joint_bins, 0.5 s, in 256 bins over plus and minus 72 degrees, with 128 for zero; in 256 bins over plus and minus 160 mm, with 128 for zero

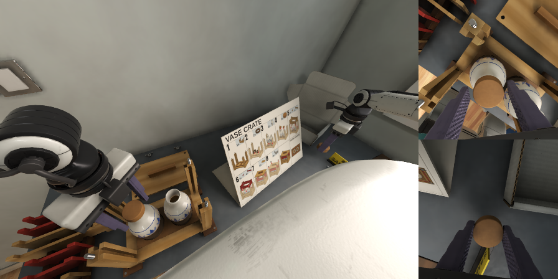R joints 96 97 -119 61 102 -69 -46, 243 -738 59, 1 0 -100, 15 -99 0, 46. L joints 104 28 -98 123 -80 82 -48, 329 70 203, 0 0 -100, 62 -78 0, 62. Torso joints 389. Base. Head -30 47. Camera 139 -40 578, 59 -34 -73, -50 -87 0

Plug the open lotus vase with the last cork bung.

127 146 153 176 107 108 162 72 131 129 132 127 133 131 127 124 128 128 128 128 128 128
